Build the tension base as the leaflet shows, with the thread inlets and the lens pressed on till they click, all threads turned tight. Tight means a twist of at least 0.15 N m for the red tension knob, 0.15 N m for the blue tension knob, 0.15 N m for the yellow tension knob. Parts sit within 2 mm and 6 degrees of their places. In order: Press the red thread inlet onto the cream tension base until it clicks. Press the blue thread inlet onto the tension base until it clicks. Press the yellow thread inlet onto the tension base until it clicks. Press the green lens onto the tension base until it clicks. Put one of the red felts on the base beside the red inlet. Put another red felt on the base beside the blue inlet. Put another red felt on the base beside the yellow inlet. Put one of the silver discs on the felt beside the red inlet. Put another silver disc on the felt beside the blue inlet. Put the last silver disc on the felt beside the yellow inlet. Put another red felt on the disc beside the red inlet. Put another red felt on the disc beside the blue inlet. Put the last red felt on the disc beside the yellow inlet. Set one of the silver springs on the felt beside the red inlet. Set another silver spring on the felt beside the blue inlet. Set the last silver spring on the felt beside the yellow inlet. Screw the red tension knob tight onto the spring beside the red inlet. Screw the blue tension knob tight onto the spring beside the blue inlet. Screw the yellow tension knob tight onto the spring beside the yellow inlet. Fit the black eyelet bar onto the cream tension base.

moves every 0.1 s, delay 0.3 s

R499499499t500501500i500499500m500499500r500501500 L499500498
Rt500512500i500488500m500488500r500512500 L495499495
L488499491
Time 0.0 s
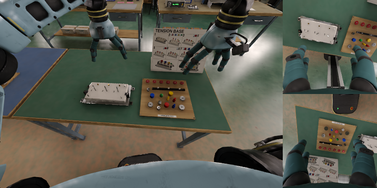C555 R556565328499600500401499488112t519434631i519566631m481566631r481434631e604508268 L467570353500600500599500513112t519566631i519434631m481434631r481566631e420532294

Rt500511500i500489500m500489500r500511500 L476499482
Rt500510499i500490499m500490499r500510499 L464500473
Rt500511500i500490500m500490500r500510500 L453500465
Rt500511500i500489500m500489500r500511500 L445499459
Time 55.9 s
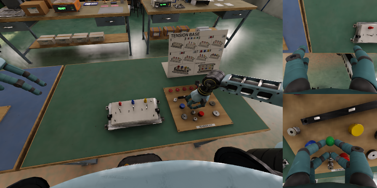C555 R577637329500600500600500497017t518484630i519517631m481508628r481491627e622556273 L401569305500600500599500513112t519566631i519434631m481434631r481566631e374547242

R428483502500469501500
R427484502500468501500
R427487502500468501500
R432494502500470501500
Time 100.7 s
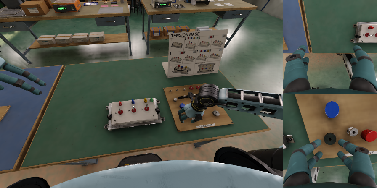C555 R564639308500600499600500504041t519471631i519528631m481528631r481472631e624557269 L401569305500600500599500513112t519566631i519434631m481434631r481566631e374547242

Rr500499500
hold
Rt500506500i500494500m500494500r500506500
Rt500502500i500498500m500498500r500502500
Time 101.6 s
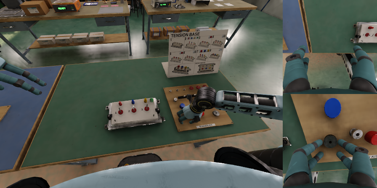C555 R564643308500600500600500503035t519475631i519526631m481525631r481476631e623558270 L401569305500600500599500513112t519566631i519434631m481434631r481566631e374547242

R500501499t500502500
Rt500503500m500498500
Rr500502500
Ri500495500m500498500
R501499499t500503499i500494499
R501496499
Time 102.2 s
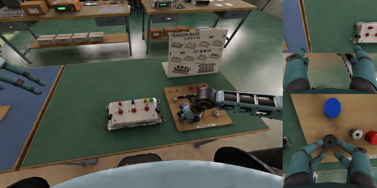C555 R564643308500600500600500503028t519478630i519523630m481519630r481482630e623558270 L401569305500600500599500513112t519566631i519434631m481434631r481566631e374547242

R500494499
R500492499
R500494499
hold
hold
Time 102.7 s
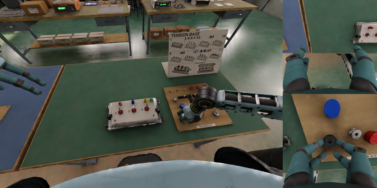C555 R564641308500600500600500504028t519478630i519522631m481517630r481483630e623558269 L401569305500600500599500513112t519566631i519434631m481434631r481566631e374547242

hold
R500490500
R496480499500499500500
R481471500500496500500
R463467501500493500500e487489534
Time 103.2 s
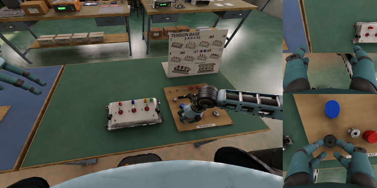C555 R564640308500600500600500504028t519478630i519522631m481517630r481483630e624558269 L401569305500600500599500513112t519566631i519434631m481434631r481566631e374547242

R445469502500490500500e474484555 Le500499500
R434473502500487500500e462482566
R427479502500486500500e448484570
R425481502500485500500e441486565
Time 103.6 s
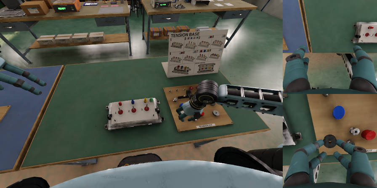C555 R558632309500600500600500508028t519478630i519522631m481517630r481483630e622556273 L401569305500600500599500513112t519566631i519434631m481434631r481566631e373547242

R424483502499485501500e435488557
R423483502499485501500e431489548
R423484502500485501500
R423484502500486501500
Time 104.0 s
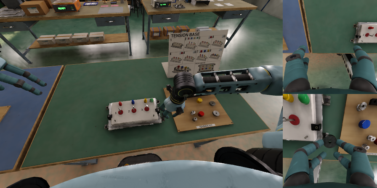C555 R534624310501600501597499524028t519478630i519522631m481517630r481483630e607550296 L401569305500600500599500513112t519566631i519434631m481434631r481566631e374547242

R423485502500486502500
R423487502500485502500
R428493502500486502500
R436501501500488502500
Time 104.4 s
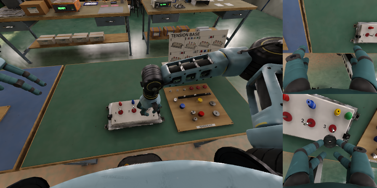C555 R507618311502600500591498541028t519478630i519522631m481517630r481483630e581547312 L401569305500600500599500513112t519566631i519434631m481434631r481566631e374547242

R455509501501491502500
R474514501
R490512501
R498507500501499501500
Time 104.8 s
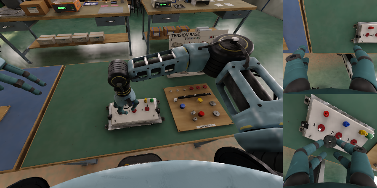C555 R481615312501600499583499555028t519478630i519522631m481517630r481483630e557548316 L401569305500600500599500513112t519566631i519434631m481434631r481566631e374547242

hold
hold
hold
hold
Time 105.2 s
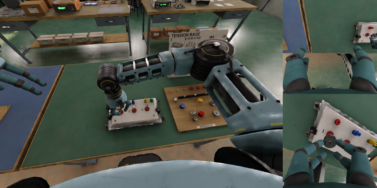C555 R475619313501600500581500559028t519478630i519522631m481517630r481483630e550550315 L401569305500600500599500512112t519566631i519434631m481434631r481566631e374547242

hold
hold
hold
hold
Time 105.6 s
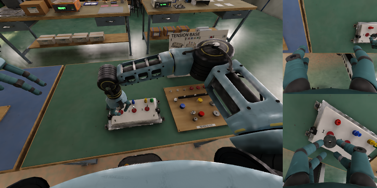C555 R474619312500600500580500559028t519478630i519522631m481517630r481483630e550550315 L401569305500600500599500513112t519566631i519434631m481434631r481566631e374547242

R502499499
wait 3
R501502499
R502505499
R502507499
R502509499
R501512499
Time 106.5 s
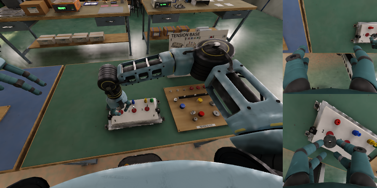C555 R475619312500600500580500559028t519478630i519522631m481517630r481483630e550550315 L401569305500600500599500513112t519566631i519434631m481434631r481566631e374547242

R501516499
R501518499
R501519499
R501519499
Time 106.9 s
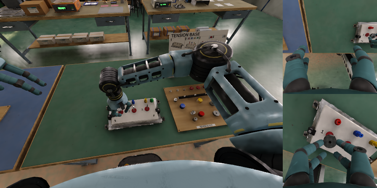C555 R475623312500600500580499559028t519478630i519522631m481517630r481483630e550552315 L401569305500600500599500513112t519566631i519434631m481434631r481566631e374547242

R501517499
R501511499
hold
hold
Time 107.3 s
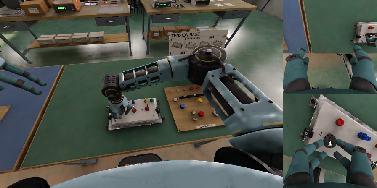C555 R475629312500600500580500559028t519478630i519522631m481517630r481483630e549555315 L401569305500600500599500513112t519566631i519434631m481434631r481566631e374547242

hold
R501497500t500503500i500496499r500501500
R501496500t500501500i500498500
R501496500t500499500i500501500m500501500r500499500
Rt500497500i500503500m500504500r500496500
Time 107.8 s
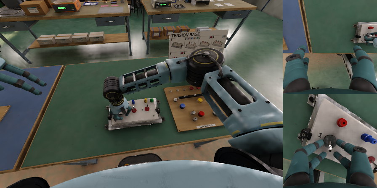C555 R475632312500600500580500560028t519478630i519522631m481517630r481483630e549557315 L401569305500600500599500513112t519566631i519434631m481434631r481566631e374547242

Rt500495500i500505500m500506500r500494500
Rt500494500i500506500m500509501r500490501
Rt500496500i500503500m500508501
Rr500493501
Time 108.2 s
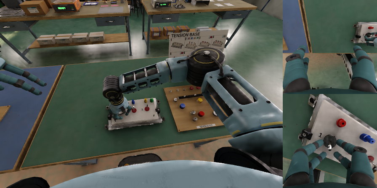C555 R475631313500600500580500559031t519477631i519524631m481518630r481483630e549556315 L401569305500600500599500513112t519566631i519434631m481434631r481566631e374547242

hold
hold
Rm500501500
hold
